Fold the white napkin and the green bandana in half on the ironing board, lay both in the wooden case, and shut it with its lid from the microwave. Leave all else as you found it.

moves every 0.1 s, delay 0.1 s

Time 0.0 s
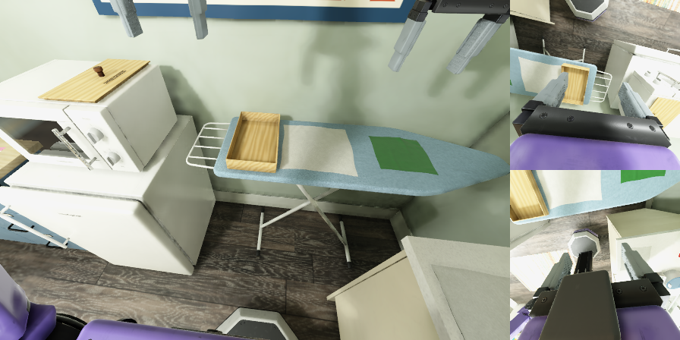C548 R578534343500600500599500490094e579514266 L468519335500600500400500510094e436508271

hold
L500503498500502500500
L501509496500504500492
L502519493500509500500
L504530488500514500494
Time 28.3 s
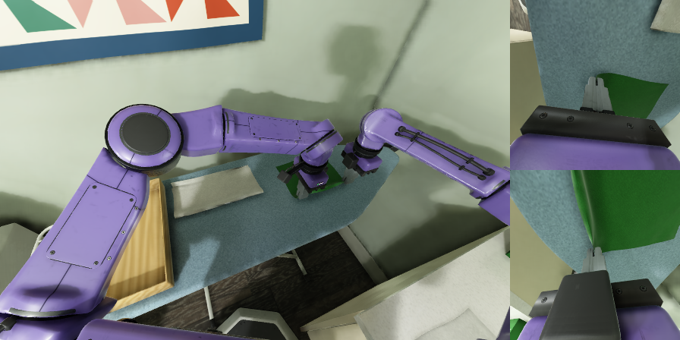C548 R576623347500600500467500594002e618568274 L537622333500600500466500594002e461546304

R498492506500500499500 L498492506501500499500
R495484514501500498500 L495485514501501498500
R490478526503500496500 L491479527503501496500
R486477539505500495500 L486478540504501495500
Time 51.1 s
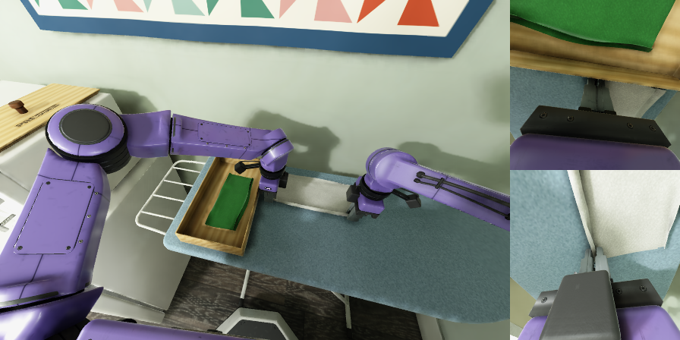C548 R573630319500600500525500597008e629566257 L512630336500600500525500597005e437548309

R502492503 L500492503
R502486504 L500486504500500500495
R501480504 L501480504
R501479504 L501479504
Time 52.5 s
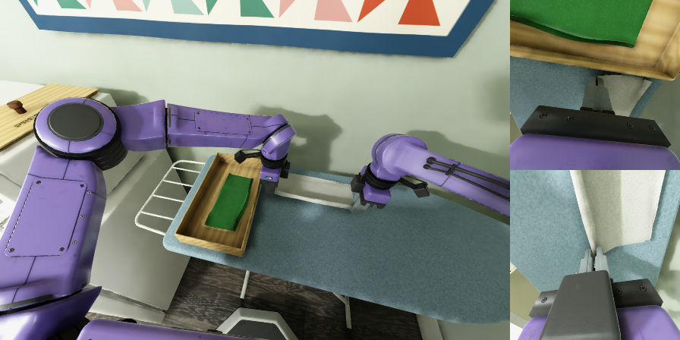C548 R574621321500600500525500597008e628562257 L512621338500600500526500597002e437545307

R496457497500514500500 L509458525500514500500
R494447496500517500500 L511448531500517500500
R492444495500520500500e494476499 L512444533500520500500
R485448490499523500500e493476500 L509447532501522500500
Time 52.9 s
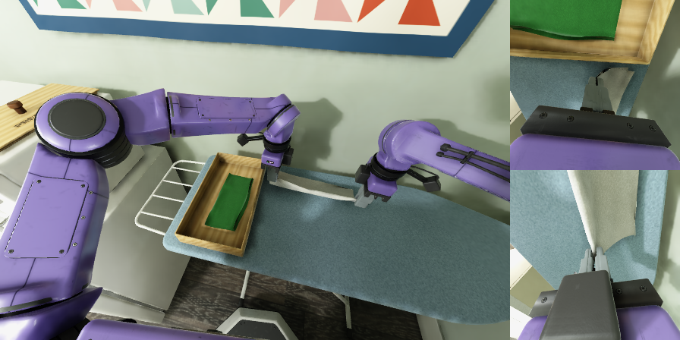C548 R573609320500600500539500592008e627556256 L515609345500600499539501592002e443541306

R477456485499525501500 L505456529501523500500
R467469478498526501500 L499468524501524499500
R459480474498526502500 L494480520500524499500
R453488472498526502500 L492488516500524499500
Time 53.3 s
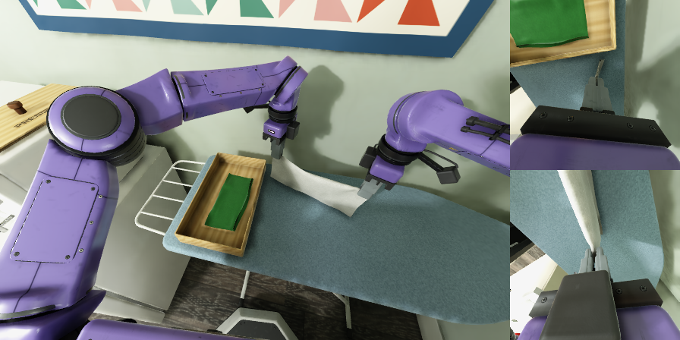C548 R566596316499600500561501579008e624549257 L516596354500600500559500580002e448540304

R450492472498527503500 L491493513500523500500
R448494472498527503500 L493494511500523500500
R446495473498527504500e481476511 L494494509500523500500
R445494475498527504500e478475512 L495494507500524500500
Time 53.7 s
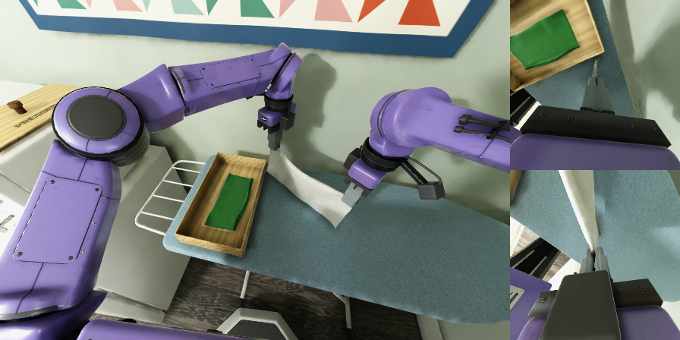C548 R551593308497600499580504560008e619541258 L514593358500600500577500564002e449540304

R444494477499527504500e475475513 L495494505501524500500
R443494479499527504500e471473513 L496494503501524500500
R442495481499527504500e468471513 L497494501500523500500
R441495483500527504500e464470512 L498494499500523500500
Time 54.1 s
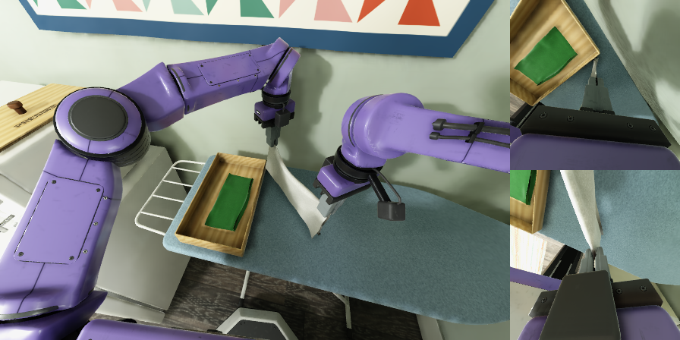C548 R535592301493600499593507535007e611533262 L513592359500600500590500543002e449540304

R440495485500527504500e460470511 L498494498500523500500
R439496489500526505500e457471511 L497496497500523500500
R437499492501526506500e453473511 L495499497500523500500
R434506498501525507500e450477514 L489506500500521500500
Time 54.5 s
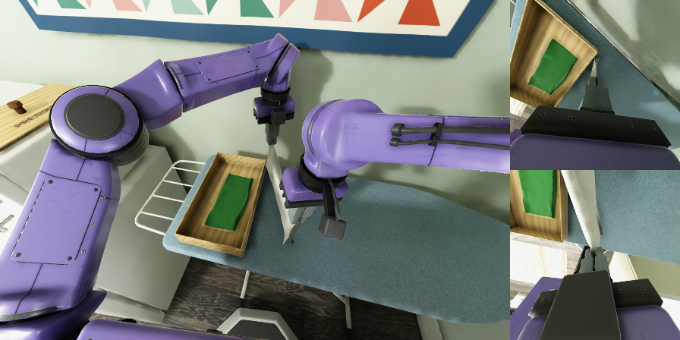C548 R517590297490599501599510508007e598524266 L512590359500600500598500520002e449539304

R431513503502523508500e447482517 L483513503500519500500
R432521508502519508500e445489520 L475521506500515500500
R435527511503514508500e446495521 L468527508500512499500
R439532513503509508500e448501522 L462532509500508499500
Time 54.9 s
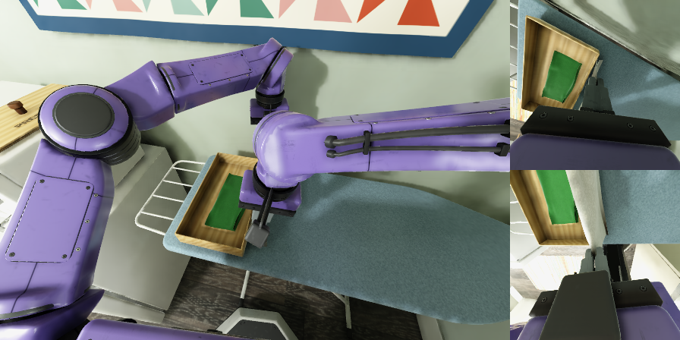C548 R497594297484599506597516484007e582519271 L507594360500600500600500501002e442540305

R444534513503506507500e449506522 L458534510500505500500
R448536512e451510521 L457535509500503500500
R452536511502502504500e453513520 L458535509500502500500
R456536510501501504500 L461536508500502500500
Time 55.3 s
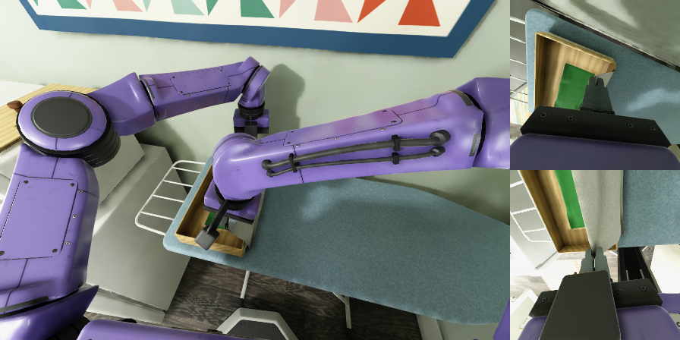C548 R481604301480597509595522478007e567521278 L495604363500600500600500495002e432543306

R459535510 L464535508
R463534509 L467534507
R467533508501500502500 L469533507
R469532507 L471532507
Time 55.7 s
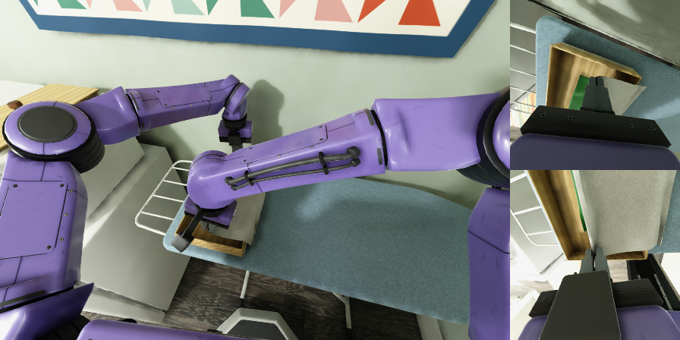C548 R469615304478597510594524477007e554526282 L484615365500600500600500493002e424548307

R471531507501500501505 L473531506500501500510
R475528506501500501505 L476528505500501500507
R480522505501500501508e478516506 L481521504500501500516
R488509503e489509504 L490509502
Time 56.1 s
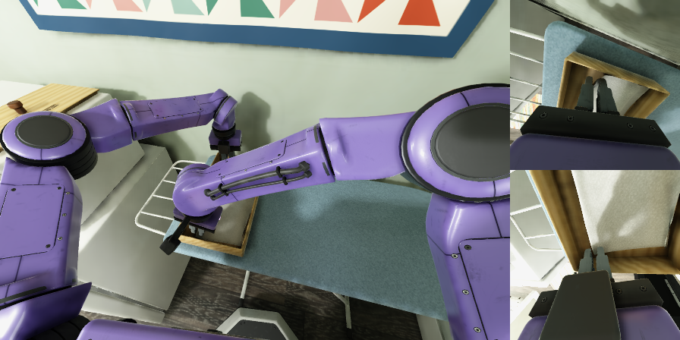C548 R461624306477597510594525476008e545531284 L476624367500600500600500493008e419552307

R496495501e500501501 L498494500
R502475500e510492497 L504475499
R506461498e516486493 L506461498
R506457498e517485492 L506457498
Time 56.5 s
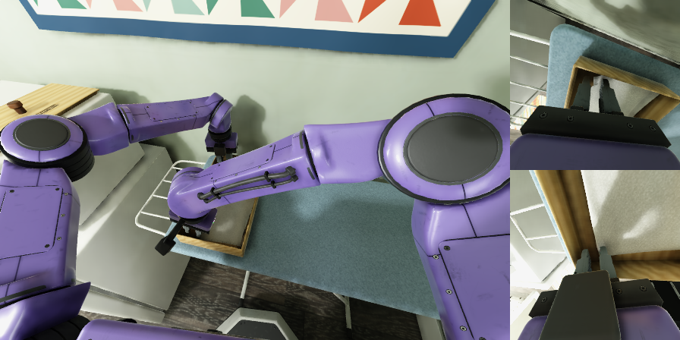C548 R459622306477597511594525477020e546530284 L475622367500600500600499492020e419550306

R505463498 L505462498
R503475499 L503474499
hold
hold
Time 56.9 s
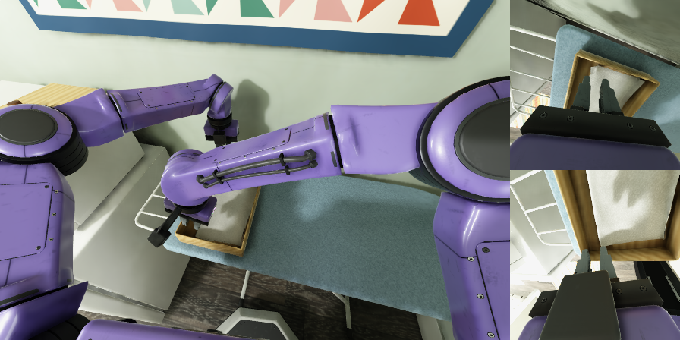C548 R461611306476596511594526477020e549527282 L476611367500600500600500492020e420546305

hold
hold
hold
R505499499500499499503 L495494500501497501500
R510498498500498499507 L488486499502494502505
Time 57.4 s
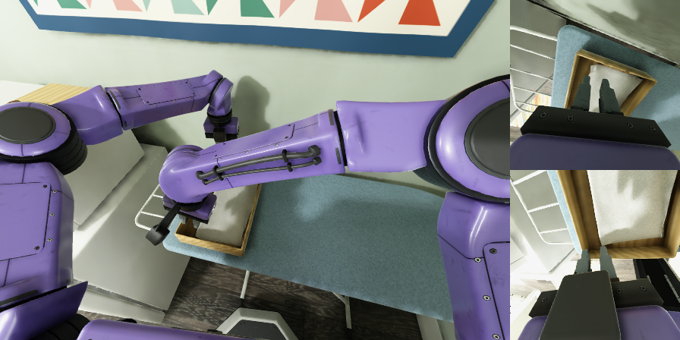C548 R461610306476597511594526477020e550526282 L476610367500600500600500492020e420545305

R520495496500496498500 L477474498503488503500
R528494494499495497505 L467463497504484503504
R535492493499493496500e531495499 L459453497506479504500
R539492492499492496505e534495499 L454448496506477505504
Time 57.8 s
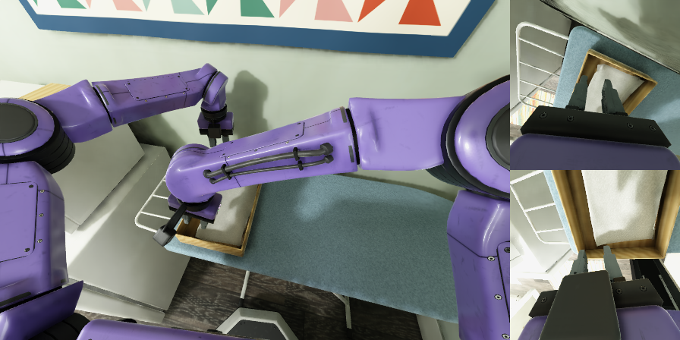C548 R466609305478597510595524480032e556525281 L469603366498600503600502504029e415540300

R540491492499492496500e537496498 L451446496507475505500
R541491492499492496506e537496496 L450445496506475506504
R542491492499492495500e536497494 L450445495506474506500
R542491492499491495505e536497493 L450444495506474506504
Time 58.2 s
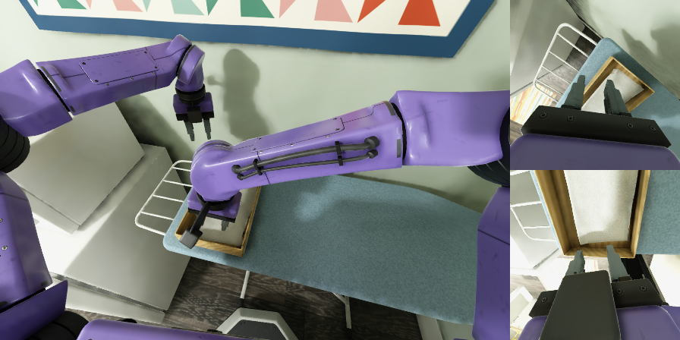C548 R478607302481598507597520488043e567524280 L455587365492599509596506529037e409533292

R543491492499491495500e536498491 L448445495507474506500
R544491492499491495507e537499490 L446446495507474506504
R546492491499491495500e539500488 L442448494507474506500
R548492491499491495506e541502487 L439450494507474506500
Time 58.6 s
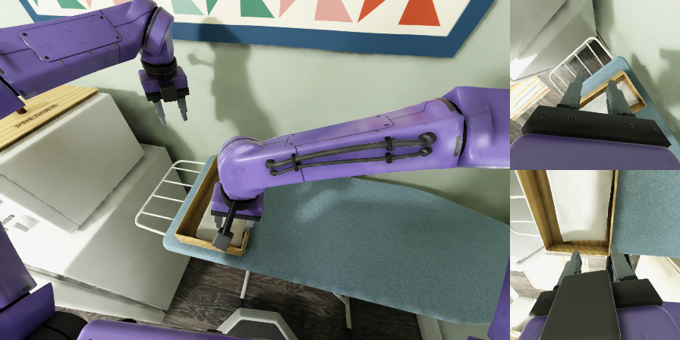C548 R491604300485599505599516497055e578523277 L440571364483598512584508554045e406527285

R551493490499491495500e543503484 L434454493507475506500
R553493490499491495507e545505482 L431458493506475506504
R555494490499491495500e546507479 L427464492506476505500
R556495490499491495506e546510477 L424469491506477505500
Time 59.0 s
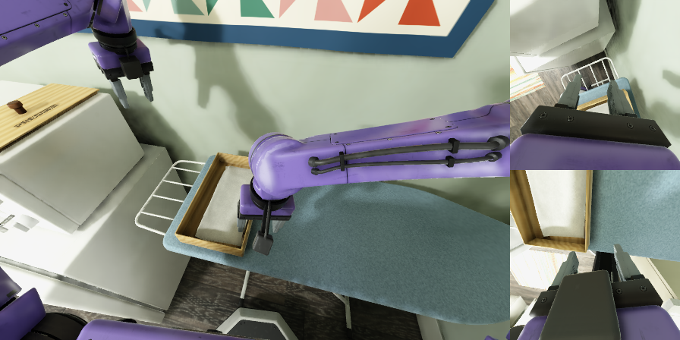C548 R506602297488599503599511506068e592524272 L420557362475596514567507574049e403523278

R557496489499491495500e546512475 L422476491505479505500
R557497489499491495506e545514472 L420483491505481505500
R557498489499492495500e544517470 L418490491504482505500
R557499490499492495506e543520469 L418495491504483504500
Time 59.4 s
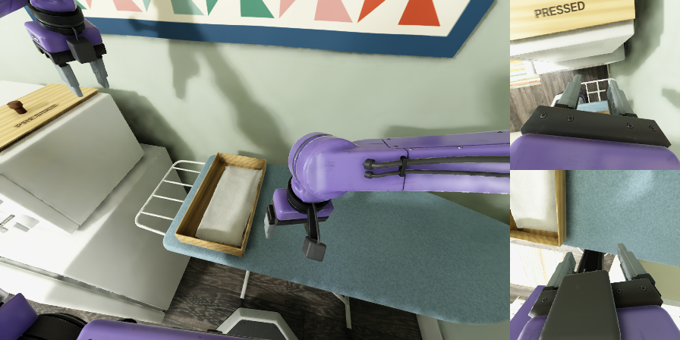C548 R523601294493600502599507515080e606529264 L397550359468594513549505587049e399524273

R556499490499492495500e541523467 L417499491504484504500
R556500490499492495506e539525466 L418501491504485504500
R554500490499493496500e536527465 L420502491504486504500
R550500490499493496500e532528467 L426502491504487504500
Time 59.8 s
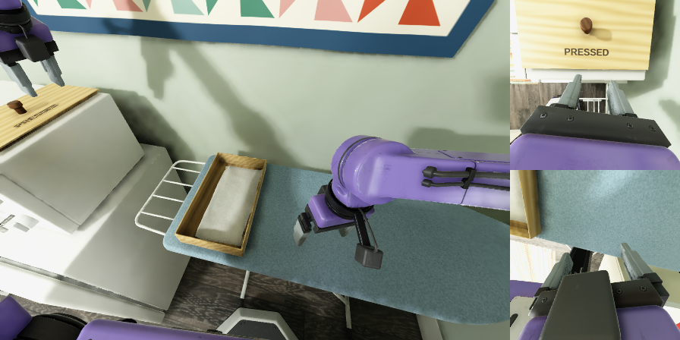C548 R540600291496600501597503523092e618536254 L373549357463592511534502594049e394526271

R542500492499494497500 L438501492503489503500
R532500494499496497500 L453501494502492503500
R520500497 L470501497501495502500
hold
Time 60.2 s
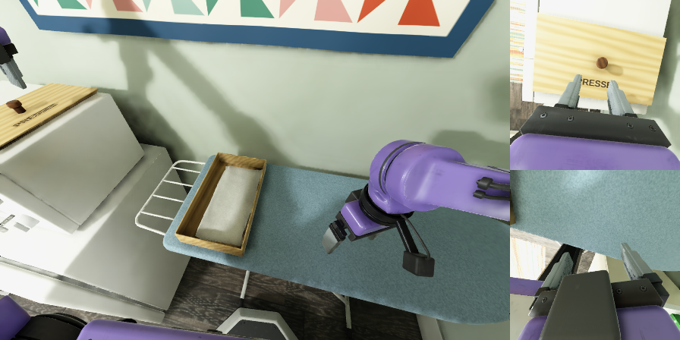C548 R552600289499600500596501529092e625543246 L355550355460591510524500597049e392529272

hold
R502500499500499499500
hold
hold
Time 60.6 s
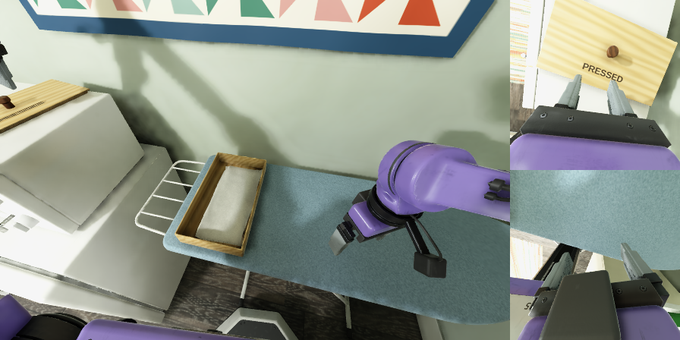C548 R554600289500600500596500530092e626543246 L352550354459591509522500598049e392529272

R500500500 L495502503501501503500
L489504507502503505500
L480508513503506510500
L471511519504508513497
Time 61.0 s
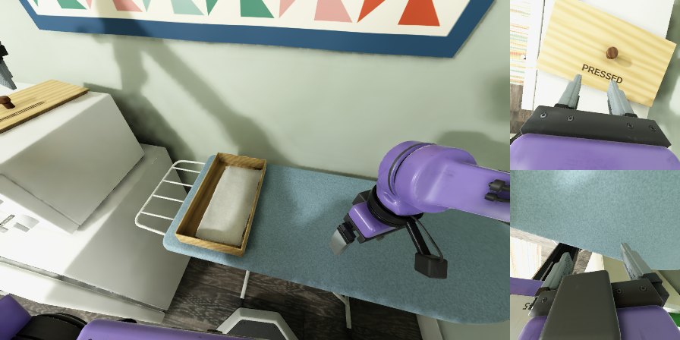C548 R554600289500600500595500530092e626543246 L351551355456589511523500597049e391530272

L465514523505510517500
L462515526506511518500
L464518524506510516500
L469521520505509513496
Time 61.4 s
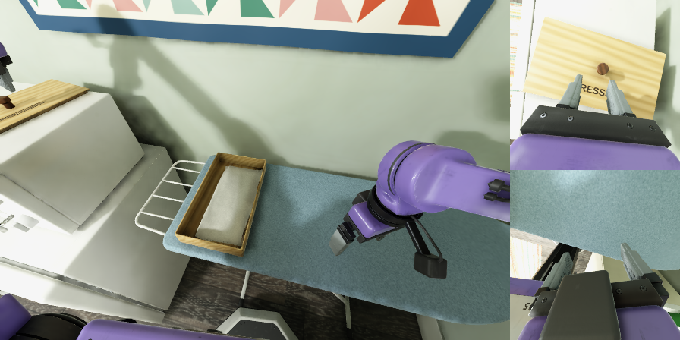C548 R554600289500600500595500530092e626543246 L341555362444581519533500594046e387535272

L477522514
L485521509
L492515505
hold
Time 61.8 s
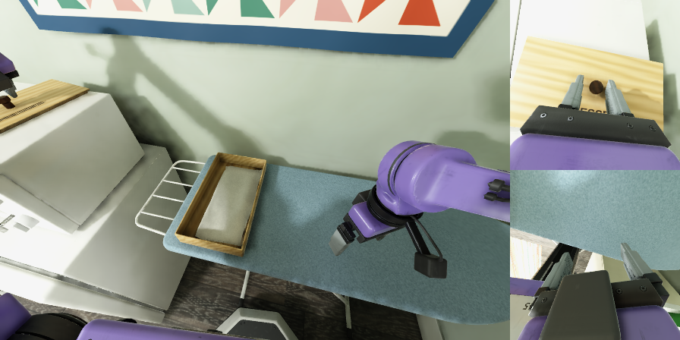C548 R554600289500600500595500530092e626543246 L334561366439575525538500592042e384539272

hold
L500500500501500501460
L500500500500500501460
L500500500500500500460
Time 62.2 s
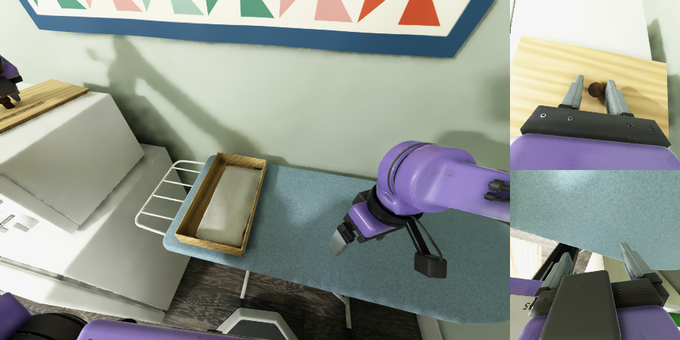C548 R554600289500600500595500530092e626543246 L333562367438574526539500592027e384540272

L499500499500500500500
hold
L499499500
L499497500
L500492500
L500486500
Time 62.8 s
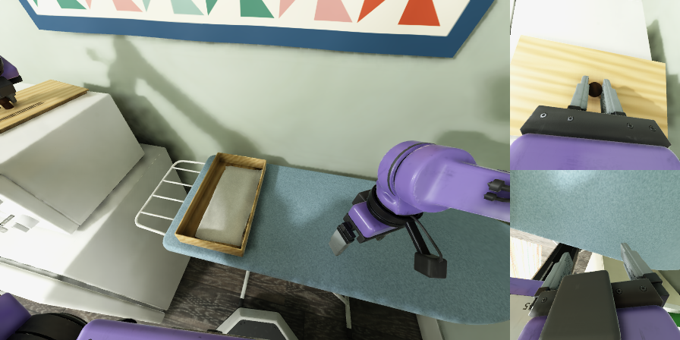C548 R554600289500600500595500530092e626543246 L333562367438574526539500592025e384540272

L501481500
L502478499
L502479499
L501483499
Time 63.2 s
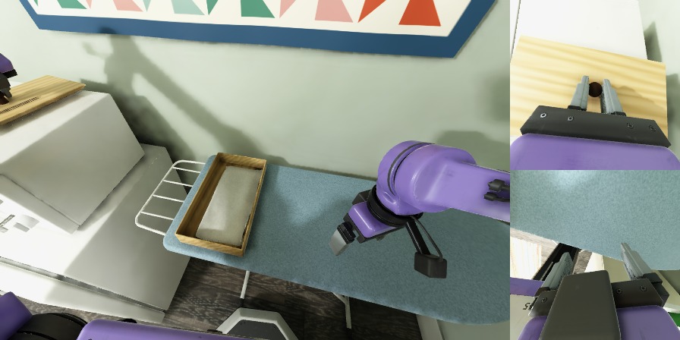C548 R554600289500600500595500530092e626543246 L333557367438574526539500592025e386538273

hold
L501494500
hold
hold
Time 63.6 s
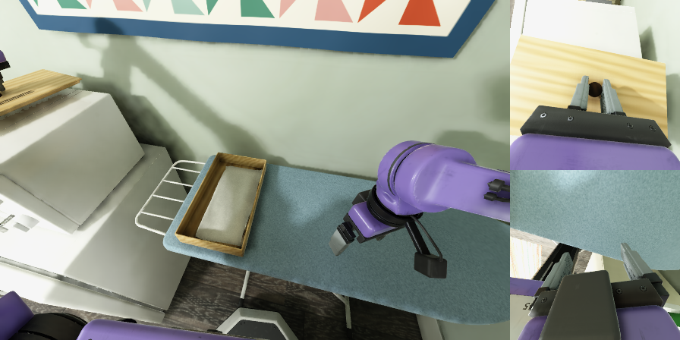C548 R554600289500600500595500530092e626543246 L333554367438574526539500592025e387537274

hold
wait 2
L508498497
L518498495500499500500
L535498491
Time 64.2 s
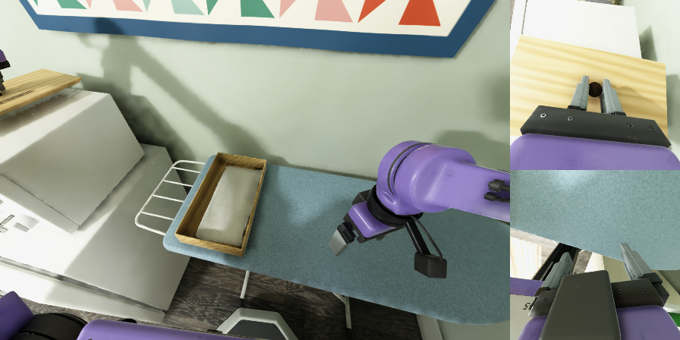C548 R554600289500600500595500530092e626543246 L335554366438574526539500592025e387536273

L551498488500498500500
L565498486500498500500
L573498484
L577498483500498500500
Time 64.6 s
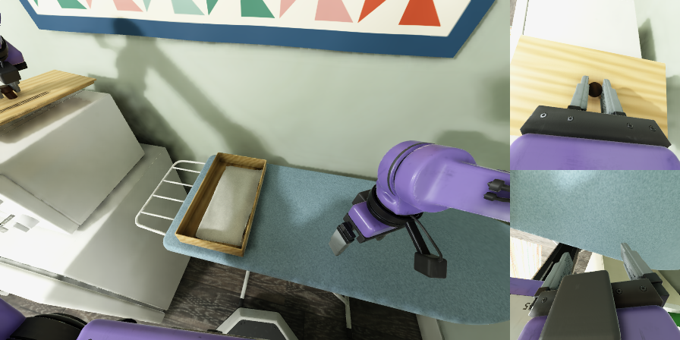C548 R554600289500600500595500530092e626543246 L351554363437574525537500593025e386533267

L578498482499497500500
L579498481
L579498481499497500500
L580499481
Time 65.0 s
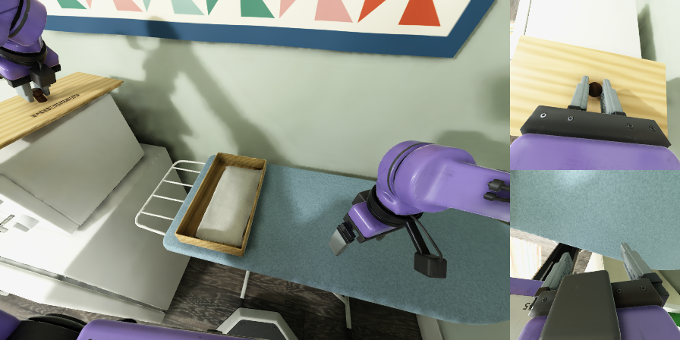C548 R554600289500600500595500530092e626543246 L374554358437574523535500594025e390527265

L580500482500497499500
L579503482
L579506482500497499500
L578512482
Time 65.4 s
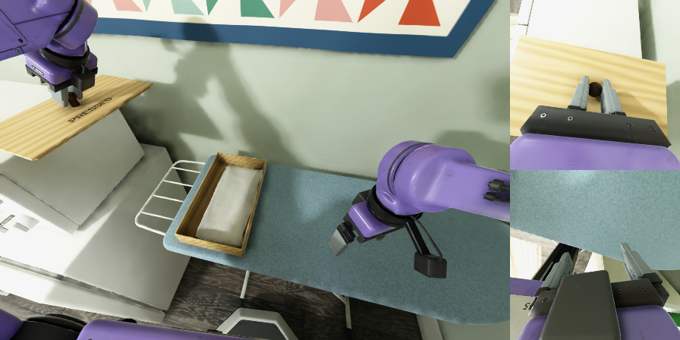C548 R554600289500600500595500530092e626543246 L397554353436574522532499595025e396522266

L578517482499497500500
L576523483e531488517
L575528483499497500500
L572533484500497500500
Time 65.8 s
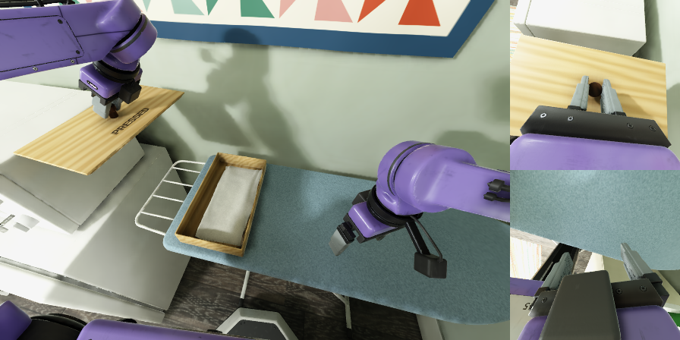C548 R554600289500600500595500530092e626543246 L420560348435574520529500596025e405518270

L570537484
L568540484500498499500
L568542484500498499500
L567543484499497499500
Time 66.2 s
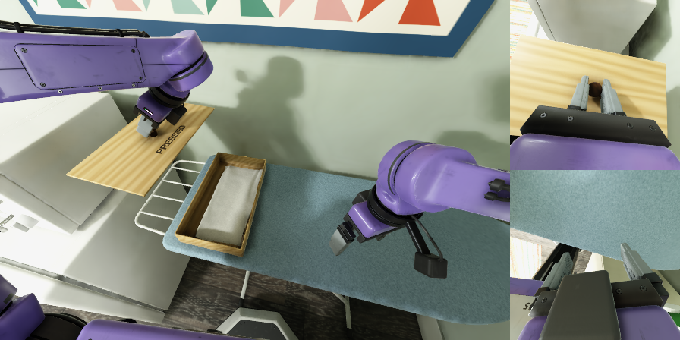C548 R554600289500600500595500530092e626543246 L440571343435574518527499596025e414518278

L567544484
L566544485499497500500
L564544485
L558545486500498500500
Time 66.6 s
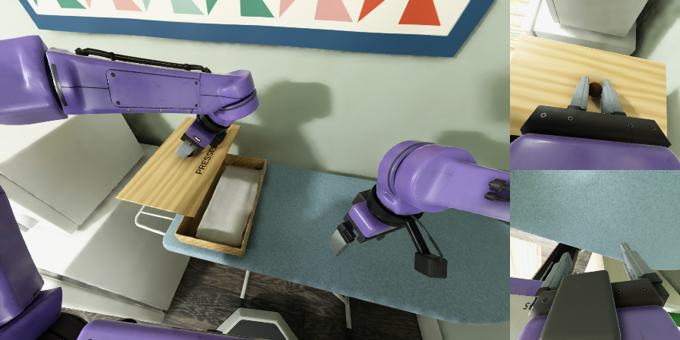C548 R554600289500600500595500530092e626543246 L460584339434574516523500597025e426521289

L551546487
L540547490500499499500
L530547492
L521542495
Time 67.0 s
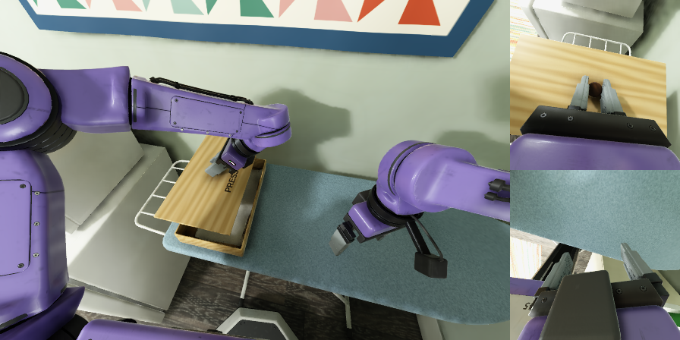C548 R554600289500600500595500530092e625543246 L473598336434573515522500598025e437529297

L514535496
L508523498
L504513498
L502505499
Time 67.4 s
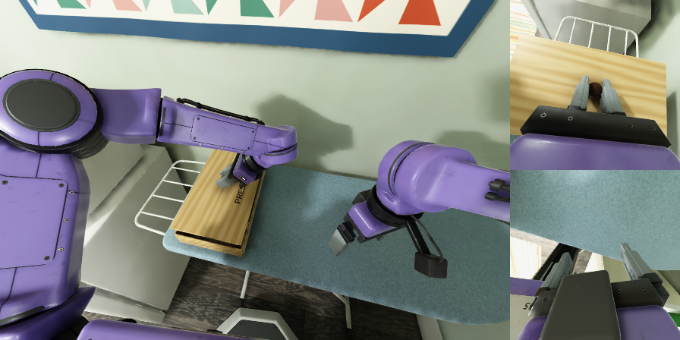C548 R554600289500600500595500530092e626543246 L477607335434574515522500598025e439534301

hold
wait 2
L500501499
L500503499
L499505499501500499500
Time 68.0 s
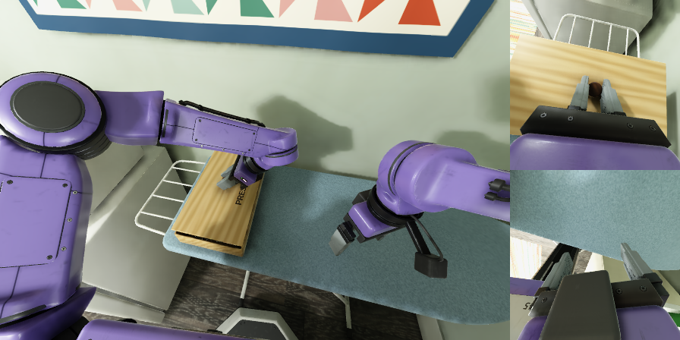C548 R554600289500600500595500530092e626543246 L477607335434574515522500598025e440534302

L499507499
L499507498501499498500
L500507498
L500507499
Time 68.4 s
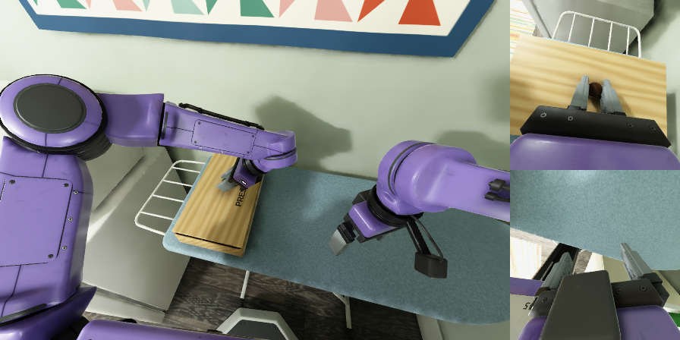C548 R554600289500600500595500530092e626543246 L477610335435575515522499598025e439536302

L500508499
L500508500
L500508500
L500507500
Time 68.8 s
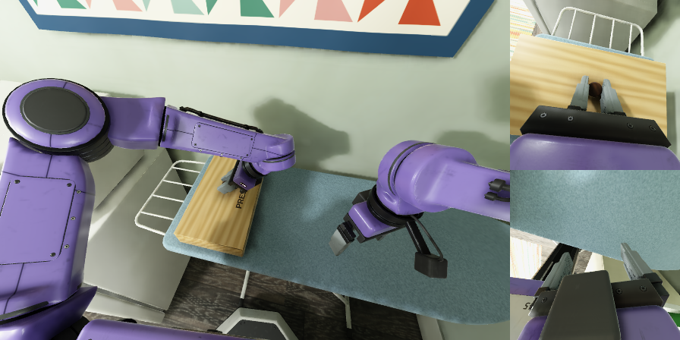C548 R554600289500600500595500530092e626543246 L477612334436575515521499598025e438537303

L500508499
L500509499
L500500500500500500500
L500499500
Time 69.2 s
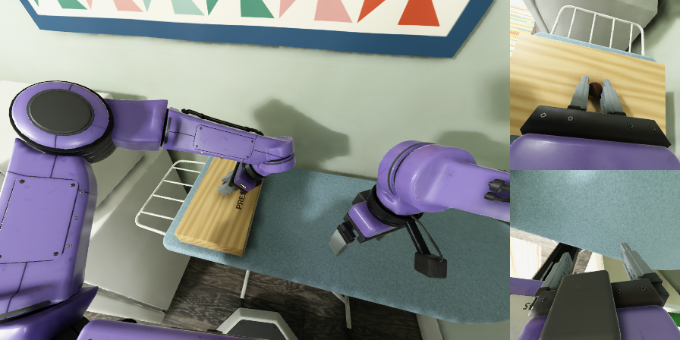C548 R554600289500600500595500530092e626543246 L477613335436575516521498598026e439538304

hold
hold
hold
hold
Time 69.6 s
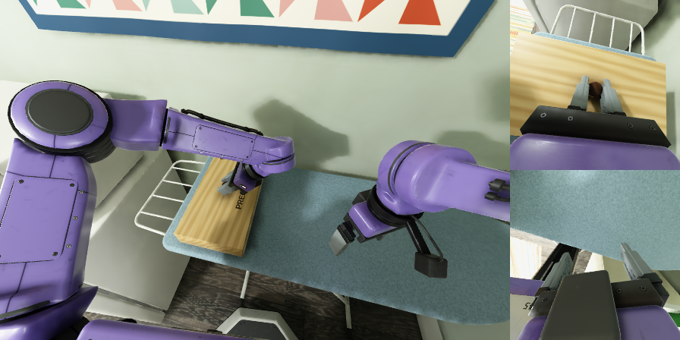C548 R554600289500600500595500530092e626543246 L477613334436575515521498598025e439538304

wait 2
L501498500
L501498501
hold
L501500502
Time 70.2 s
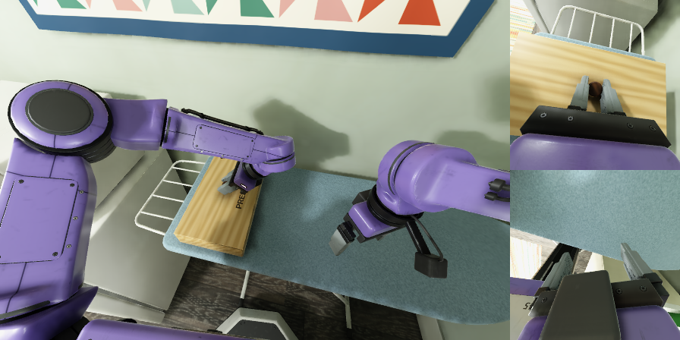C548 R554600289500600500595500530092e626543246 L477612335436575515521498598025e439538304

L500502501
L500504501
L500506500
L500506500
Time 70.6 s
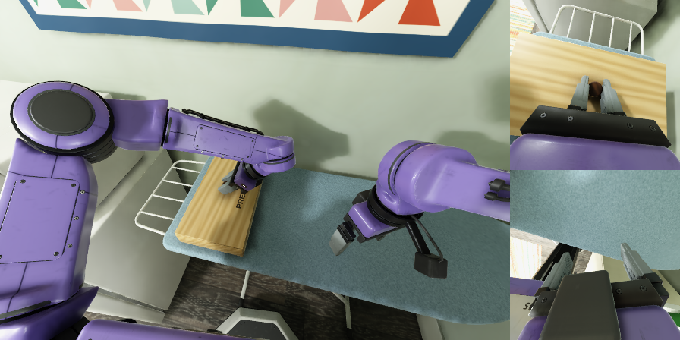C548 R554600289500600500595500530092e626543246 L477613335436575515521498598025e439538304

L500508500
L500509500
L500500501
hold
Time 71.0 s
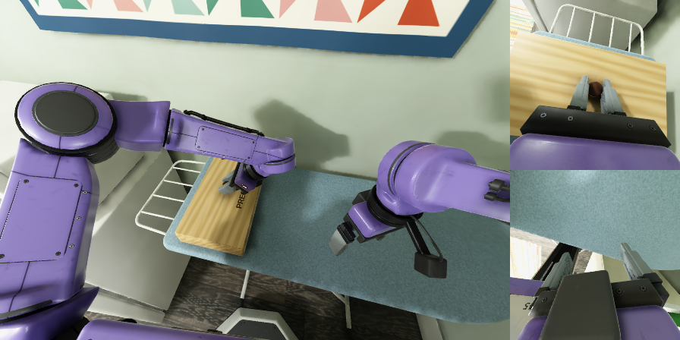C548 R554600289500600500595500530092e626543246 L477614335435575516521498598026e440539305

hold
hold
L500498499
hold
